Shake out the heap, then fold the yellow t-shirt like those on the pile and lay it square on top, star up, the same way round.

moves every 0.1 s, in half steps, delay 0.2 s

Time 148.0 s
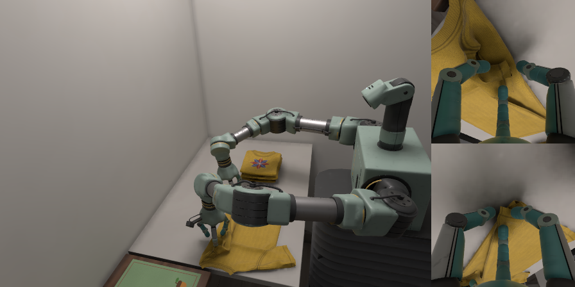C529 R504708516517598495592483465028t500478647i519511646m481511647e559636544 L484705450501600500411500546047t500531647i527485646m473484647e515620392

L502500499
R503498501
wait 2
Rt500505500i497498500m504497500 Lt500496500i497502500m504502500
Ri496497500m505497500 Lt500495500i496502500m505503500
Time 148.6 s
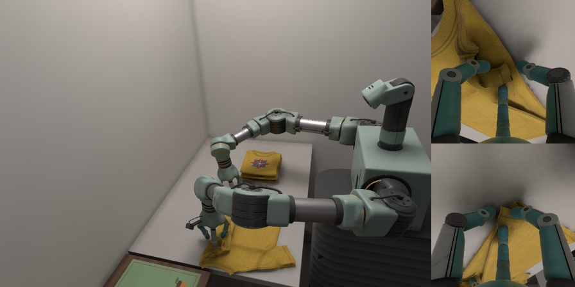C529 R504708516517598495592483465028t500478647i519511646m481511647e559637544 L483707450501600500412500547047t500531647i527485646m473484647e515622392

Rt500506500 Lt500495500i496502500
Rt500506500i496497500m505497500 Lt500495500i496502500m505503500
Rt500505500i496498500m505497500 Lt500495500i496502500m505503500
Rt500506500i496498500m506497499 Lt500495500i496502500m505503500
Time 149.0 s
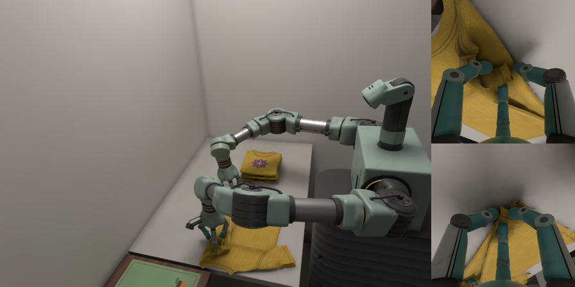C529 R504708516517598495592483465018t500484647i515509647m485509647e559637544 L483707450501600500412500547037t500526647i523487646m478487647e515622392

Rt500506500i495498500m506496499 Lt500495500i496502500m505503500
Rt500506500i495498500m506497500 Lt500495500i496502500m505503500
Rt500506500i495497500m505497500 Lt500495500i496502500m505503500
Rt500507499i495497499m506496499 Lt500495500i496502500m505503500
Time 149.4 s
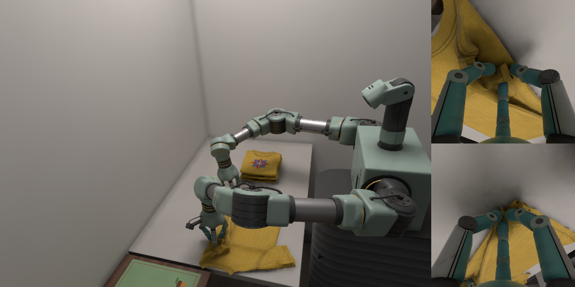C529 R504708516517598495592483465005t500491647i511506647m491505647e559637544 L483707450501600500412500547025t500520647i519489646m483490647e515622392

Rt500508498i494496499m507495498 Lt500495500i496503500m505503500
Rt500503498i493495499m503497498 Lt500495500i496503500m505503500
Ri494496498 Lt500495500i496503500m505503499
Rt500517491i483489488m519488488 Lt500495500i495502500m506503499
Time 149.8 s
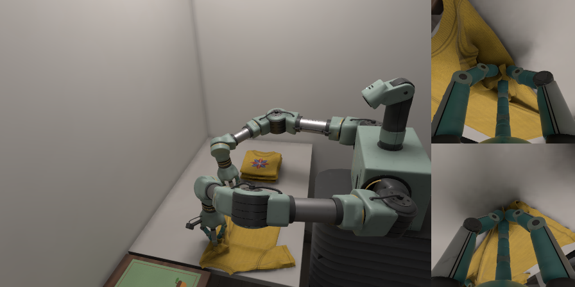C529 R504708516517598495592483465003t500492649i510506648m492506649e559637544 L483707450500600500412500547015t500514647i515491647m488493647e515622392

Rt500528483i471483475m532482475 Lt500495500i495503500m505503500
Rt500536474i463478462m540477461 Lt500494499i494503499m505503499
Lt500493499i494503499m507504499
Lt500496499i493504499m503503498
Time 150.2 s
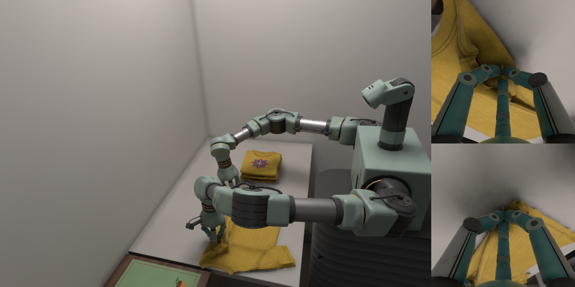C529 R504708516517598495592483465001t500493648i508506648m493505648e559637544 L483707450500600500412500547006t500510648i512494648m492495648e515622392

Lt500496498i496502498m504504497
Lt500484491i481511488m519512487
Lt500473483i469518475m532519474
Lt500466475i461522463m540524461
hold
Li462522464
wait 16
R504492498499500503500 L503488501
R504486498500500504500 L501478502
R503480501500500506500 L500468504501502502500
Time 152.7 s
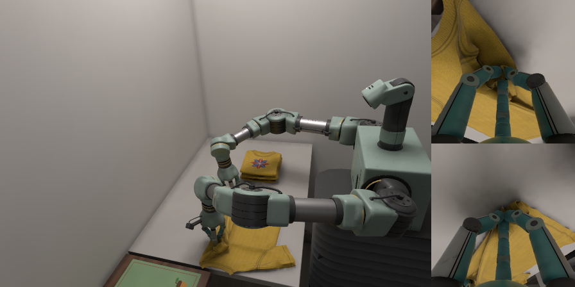C529 R504708516517598495592483465001t500493648i508505648m493505648e559637544 L483707450501600500412500547002t500508648i509495648m493495648e515622392

R503476501502500506500 L500466504
R503474501502500506500 L500464504
R504474500502498506500 L499464503
R504478500500498506500 L499466503
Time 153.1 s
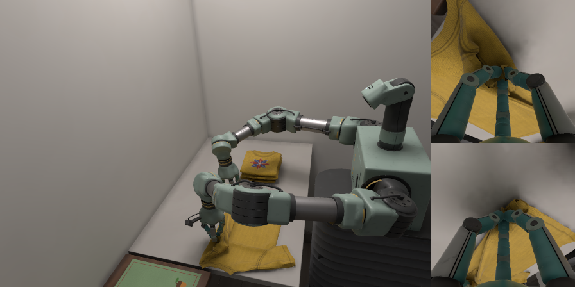C529 R504706516514599495593485465001t500493648i508505648m493505648e560636546 L483703450500600500412500548002t500508648i509495648m493495648e515619392

R503480501500500506500 L499470503498500501500
R503486501 L499478503
R503490501501500502500
hold
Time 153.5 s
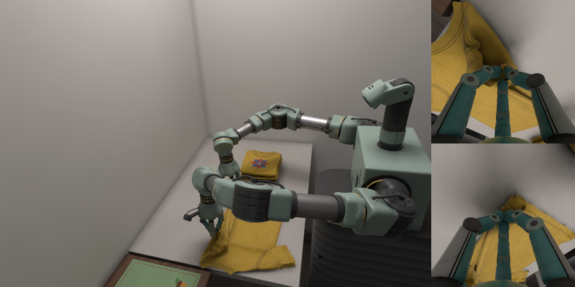C529 R504703516511599496593488466001t500493648i508505648m493505648e562633548 L482698451500600500412500548002t500508648i509495648m493495648e516616392

hold
Lm539523461
L504496500
hold
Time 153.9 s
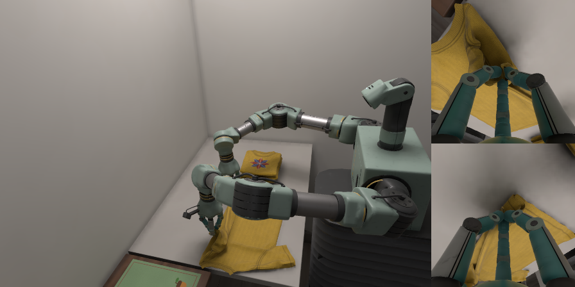C529 R504701516510599496593490466001t500493648i508505648m493505648e562633548 L482697451500600500412500548002t500508648i509495648m493495648e516616393

R503496501501500502500 L503492503
R503492501502500504500 L500484504
R501486502502500506500 L499472509
R501482502502500506500 L498464512
R501478502502502506500 L497460514
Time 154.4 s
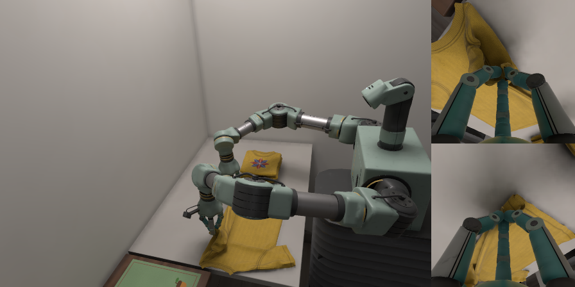C529 R504701516509600497593491466001t500493648i508505648m493505648e562632549 L482696451500600500412500548002t500508648i509495648m493495648e517615393

R501478502503502507500 L497460514
R500478504503500507500 L497460514502498499500
R500478504503500507500 L499462513
R500480504503500507500 L499462513
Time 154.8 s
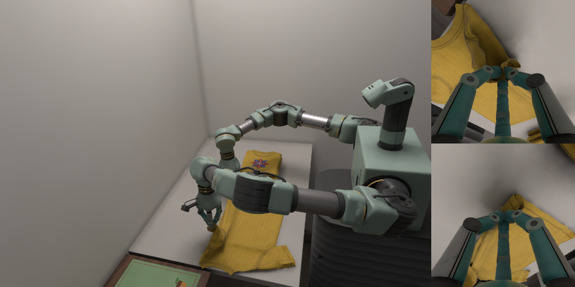C529 R504698517505600498594494465001t500493648i508505648m493505648e563630550 L481690454499600500412500548002t500508648i509495648m493495648e517612395

R499482503 L498464512
R501486502502500506500 L499472509
hold
hold
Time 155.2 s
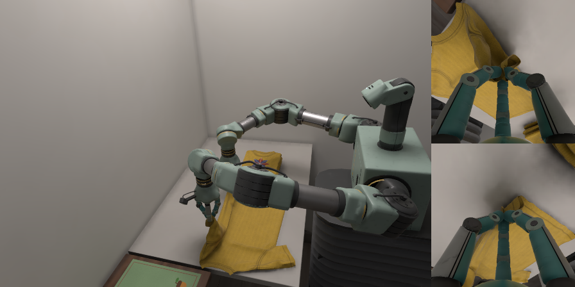C529 R503695518501600500594499465001t500493648i508505648m493505648e564628551 L481684456500600500412500547002t500508648i509495648m493495648e518609397

R502496499
Li463522464
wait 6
Lt500467476i464521465
hold
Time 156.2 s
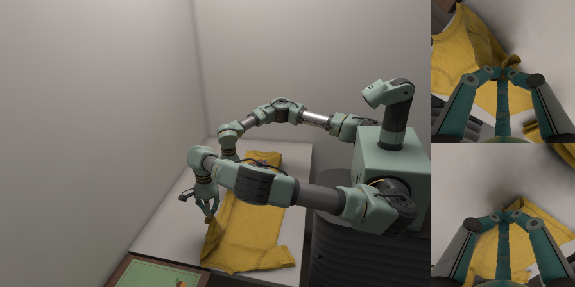C529 R503694518500600501594500465001t500493648i508505648m493505648e565628551 L480682457500600500412500547001t500508648i508496647m493495648e519609398

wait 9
R493502503499500498500 L482502508
R483506505 L461506515
R476510506 L446510521
R475510508499500498500 L444512522
R479508507499500498500 L450510521
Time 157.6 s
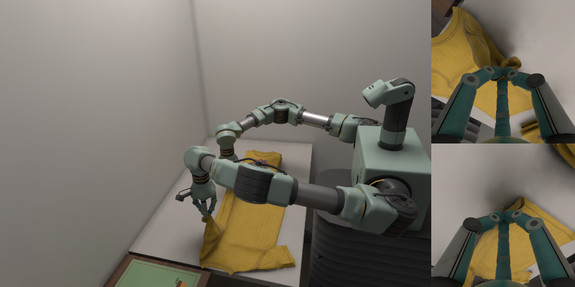C529 R501695518501600500594499465001t500493648i508505648m493505648e564628550 L476683458500600500412500547001t500508648i508496647m493495648e518610401

R481506506498500496500 L456508519
R484504504 L463504516
R486504504498500496500 L468502511
R492502501 L478502509
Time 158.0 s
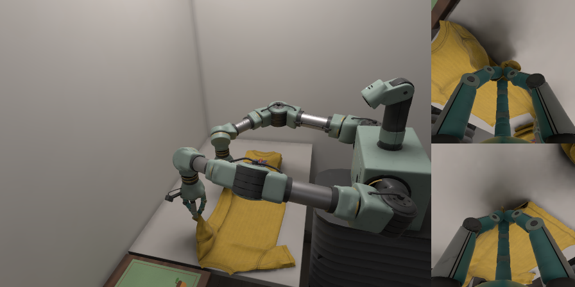C529 R497697520503600499594497465001t500493648i508505648m493505648e561630547 L467685462500600500412500547001t500508648i508496647m493494648e518616411

R494502500499500498500 L485500506498502501500
R499498498 L498498501
R506496498 L509492496
R516490496501500502500 L524484490
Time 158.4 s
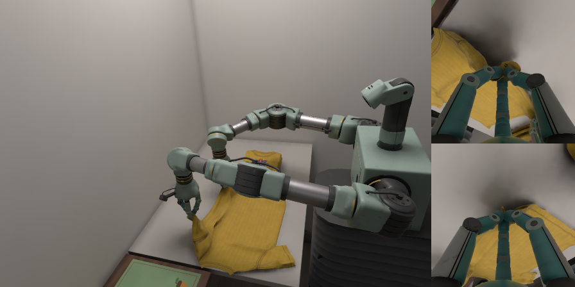C529 R494698520504600499594496465001t500493648i508505648m493505648e559631544 L462686464500600500412500548001t500508648i508496647m493494648e518621419

R523486492502500504500 L539478484
R529484488502500506500 L552474480
R532484489 L562474476
R534488488502500506500 L563478475
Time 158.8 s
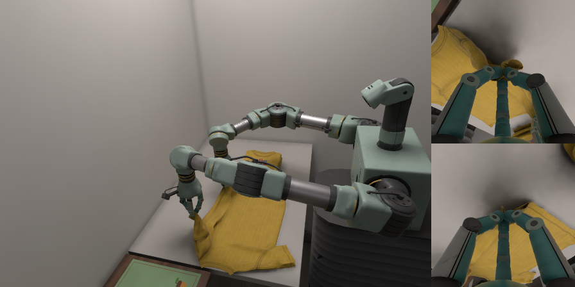C529 R496697520504600499594496465001t500493648i508505648m493505648e560630545 L465684463500600499412500548001t500508648i508496647m493495648e518618416

R534490488500500506500 L563484475501500502500
R532494489501500508500 L560492477502500506500e504470444
R532498489502500510500 L558498478504500509500
R532500489505500511500 L556502478505498511500
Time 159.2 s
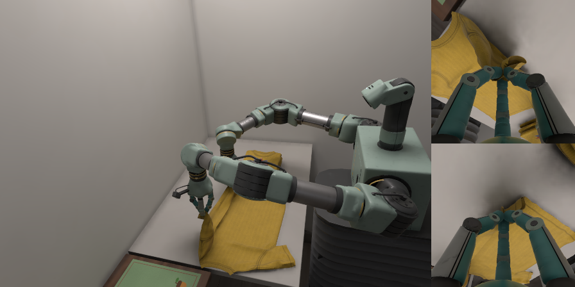C529 R502695517500600500594501465001t500493648i508505648m493505648e564628550 L476680458499600500412499548001t500508648i508495647m493495648e518610404

R532502489505500513500 L556506478505500511500
R529504488505500513500m538477462 L557508480505500511500
R530504489503500512500 L557510480505500511500
R530506489503500512500 L553512482505500513500
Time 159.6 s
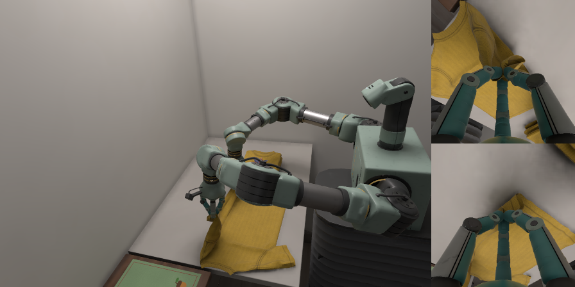C529 R507696516492600503593508465001t500493648i508505648m493505648e567628555 L485681455492600502412492548001t500508648i508495647m493494648e520605393

R528508490503500512500 L549516482505500513500
R528510488505500513500 L547522482505500511500
R526514489505500513500 L547528482505500511500
R525516492505500513500 L543532484505500511500
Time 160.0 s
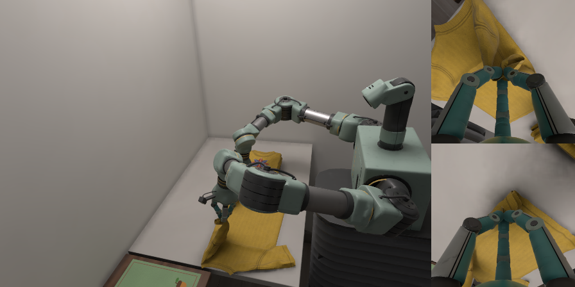C529 R511697514485599505592516465001t500493648i508505648m493505648e571629559 L494684452484599505413484547001t500508648i508495647m493495648e521603385

R523518492503500512500 L541534485503500512500
R521518493503500512500 L536536487503500512500
R517518495502500510500 L532536489502500510500
R515516494504500509500 L528536490504500509500
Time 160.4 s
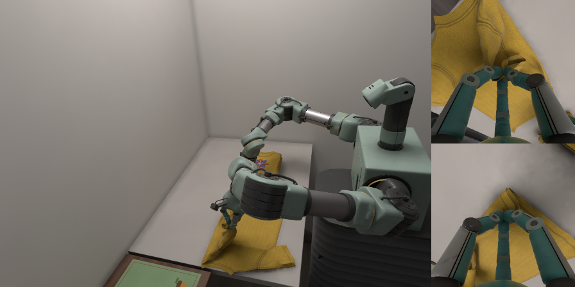C529 R515700513478597507591523466001t500493648i508505648m493505648e572631561 L501690450478597507415477547001t500508648i508495647m493495648e521605381

R513516495503500507500 L524536490503500507500e494516502
R512516493502500506500 L522536491502500506500
R511516495502498506500 L518538492502500506500
R509514496502500506500 L517538495502500506500
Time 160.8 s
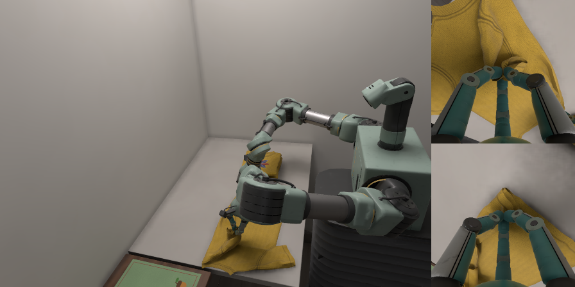C529 R517703512473596509590529466001t500493648i508505648m493505648e573633562 L505696448472596509416471546001t500508648i508495647m493495648e520607380

R507514497502500506500 L515538494502500506500
R506514498502500506500 L513538495502500506500
R506514498 L510534493
R504508498502500504500 L507522497502500504500
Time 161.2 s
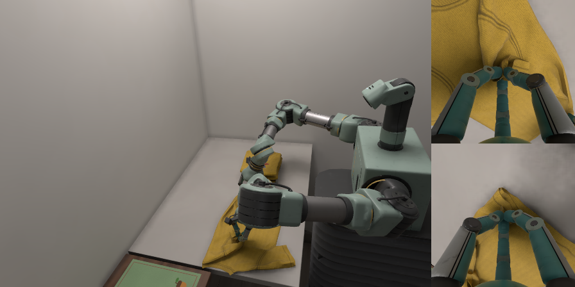C529 R518706511470595510589532467001t500493648i508505648m493505648e573635563 L507703447470595510417468546001t500508648i508495647m493495648e519611380

L504510498
R502500499
hold
hold
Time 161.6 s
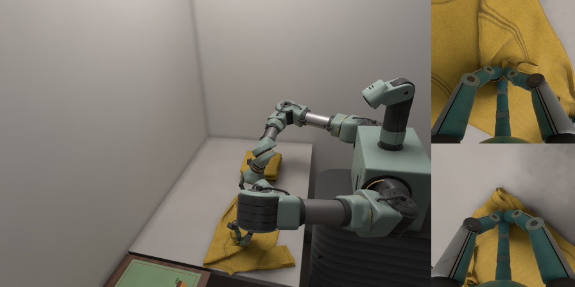C529 R518708511468594511588534467001t500493648i508505648m493505648e573636563 L508707446468594511418466546001t500508648i508495647m493495648e518615381

hold
hold
hold
L500500500
hold
hold
L502498499
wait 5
R498484505498500496500 L494480502499500498500
R493472509498500494500 L485460506498500494500
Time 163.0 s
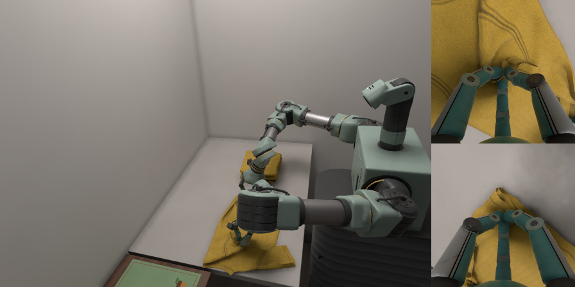C529 R518708511468594511588534467001t500493648i508505648m493505648e573637563 L508707446468594511418466546001t500508648i508495647m493495648e518615381

R487460514496500491500 L474442511497500493500
R484458513496500491500 L471438512497500493500
R478458516495500489500 L467438514496500491500
R477462516495500489500 L463440516496500491500e510466513
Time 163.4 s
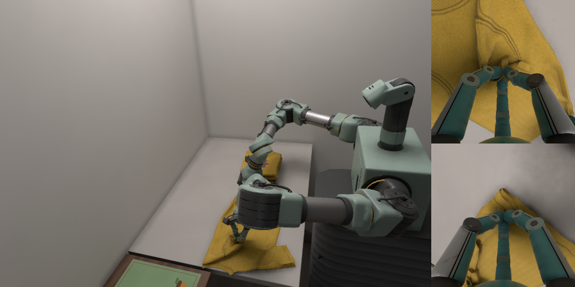C529 R517705512471595510589531467001t500493648i508505648m493505648e574634563 L506703447470595510417469546001t500508648i508495647m493495648e519612380

R473468518495500487500 L458442518496500491500
R469474520495500487500 L454446519496500491500
R467482518496498486500 L450452521495500489500
R463490520496498484500 L445456523495500487500
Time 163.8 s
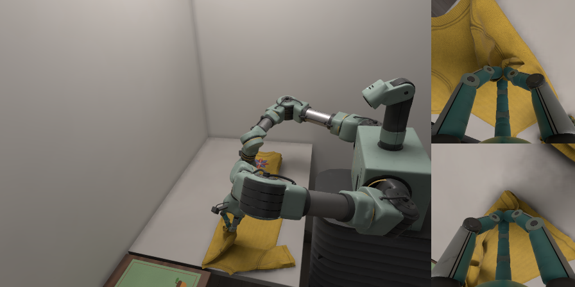C529 R513698515478597507591523466001t500493648i508505648m493505648e574631562 L498691450476597508415475547001t500508648i508495647m493495648e521606382

R459496522495500483500 L439462526496500486500
R454502524494500481500 L436466527496500484500i464521465
R451506523494500481500 L433472526496500484500
R450510521494500481500 L431476527494500485500
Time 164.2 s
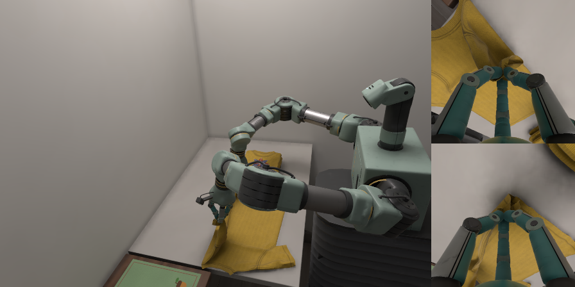C529 R506697519488599504593512465001t500493648i508505648m493505648e570629559 L488684454484599505413484547001t500508648i508495647m493494648e521604387

R454514519495500483500 L431486527495500487500
R459518517495500483500 L435496525495500489500
R463524516493500483500 L440506523496500491500
R469528513493500483500 L444512522497500493500
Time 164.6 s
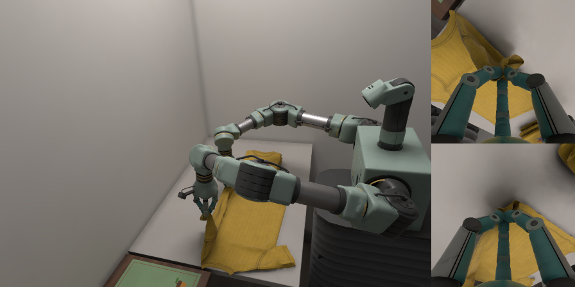C529 R498699522499600500594501465001t500493648i508505648m493505648e564631550 L478681458492600502412492548001t500508648i508495647m493494648e519607398

R472534512496500484500 L448520520498500494500
R478532509496500486500 L455522517498500494500
R486522504 L472516512
R496508502 L489506505
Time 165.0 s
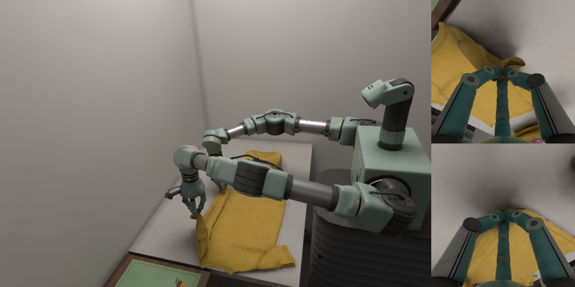C529 R492705525511599496593489466001t500493648i508505648m493505648e556635539 L466684463499600500412499548001t500508648i508495647m493494648e518614412

L500498500501500502500
hold
hold
hold
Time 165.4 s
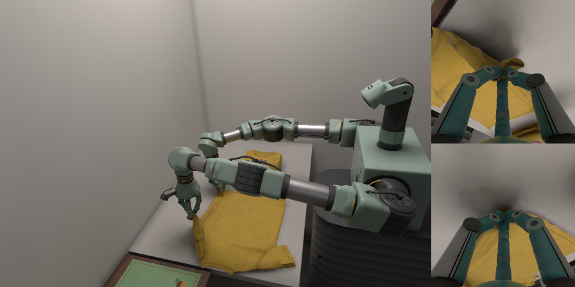C529 R490707526513599495593486466001t500493648i508505648m493505648e553639531 L463686464500600499412500548001t500508648i508495647m493494648e519620420

hold
R507498497 L507498497
L509498496
hold
hold
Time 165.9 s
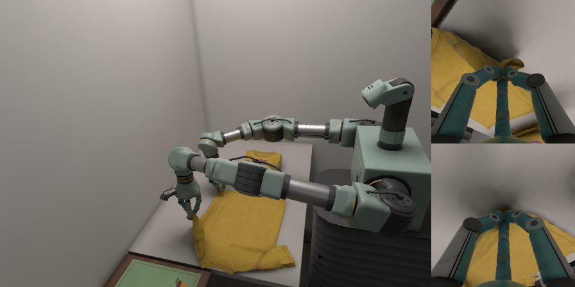C529 R490707526513599495593486466001t500493648i508505648m493505648e553639531 L463686464500600500412500548001t500508648i508495647m493494648e519620420

hold
hold
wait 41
R514486496501500502500 L511490491
R521474493502500504500 L521480487
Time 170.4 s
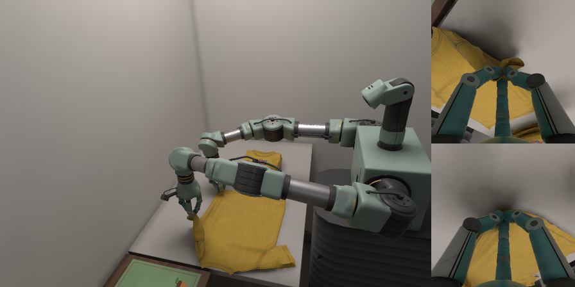C529 R490707525513599495593486466001t500493648i508505648m493505648e553639531 L463686464500600500412500548001t500508648i508495647m493494648e518619419

R528464490502500506500 L529474481
R532462489503500507500 L535474481502500499500
R536464487505500511500 L540478481
R538468486504500516500 L544482481
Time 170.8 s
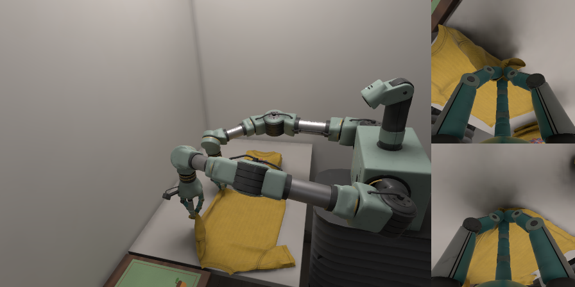C529 R493703524511599497593489466001t500493648i508505648m493505648e556636537 L466683462499600500412500548001t500508648i508495647m493494648e518616415

R539474485504500520500 L549486482501500502500
R542480487506502524500 L552490480500500506500
R544484486505502528500 L556494478503500512500
R543488484504500531500 L558496478505500517500
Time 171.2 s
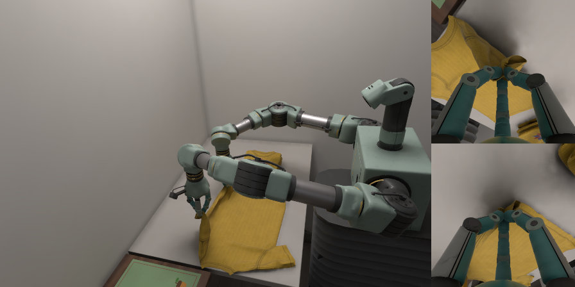C529 R498699522501600500594499465001t500493648i508505648m493505648e562630548 L473681459499600500412499548001t500508648i508495647m493494648e519610406

R541492485502500532500 L560500477508500518500
R539496485502500532500 L560502479509500520500
R538502486502500530500 L559508480508500518500
R536506487500498530500 L559512480507500517500
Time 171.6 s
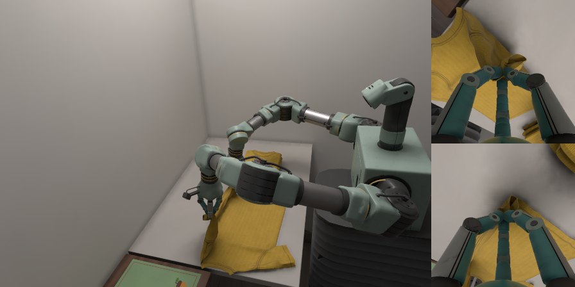C529 R505697520483598502592517465001t500493648i507505648m493505648e571629559 L483680455489599503413489548001t500508648i508495647m493495648e520605394

R532508489499498529500 L556520478506500515500e508490466
R530510489499500529500 L554526479504500516500e505494472
R528512490499500524500i464478464 L552530480504500514500e502502480
R527514491500500522500 L549532482505500511500e500508478
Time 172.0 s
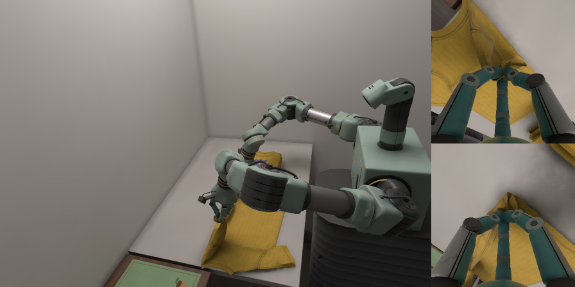C529 R510698518465594503588533466000t500493648i507505648m493505648e578632567 L492683452478597507415478547001t500508648i508496647m493495648e522602384

R525514492501500519500 L544534481504500509500
R522516491501500517500 L542538482504500509500
R521518493500500515500 L539542484504500509500
R519518494502500514500 L534544488504500509500
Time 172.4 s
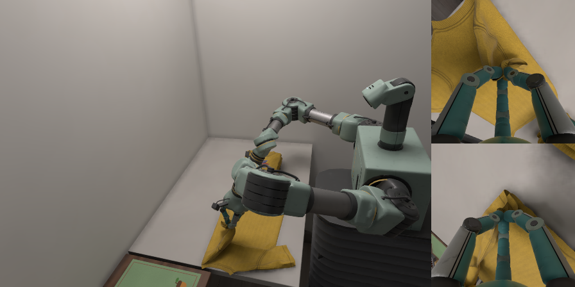C529 R514700517453588503583545466000t500493648i507505648m493505648e582636571 L500689449472595510416470546001t500508648i508496647m494495648e523602380

R515516494501500513500 L528544488
R512516493500500511500e503514503 L522542491500500506500e489520505
R509514496499500509500e503512503 L518542492e487528510
R509514496501500508500e503514501 L517542493e487530510
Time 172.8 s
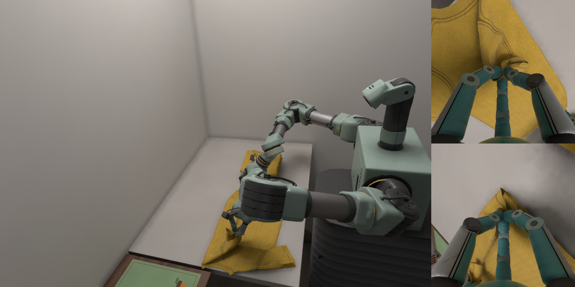C529 R516703516447585503579551466000t500493648i507505648m493505648e584640572 L505696447467594511418466546001t500508648i508496647m494495648e521606380

R507512497 L515542494501500502500e486534508
R506512498500500506500 L510538493
R504506498 L507526495501500502500
hold
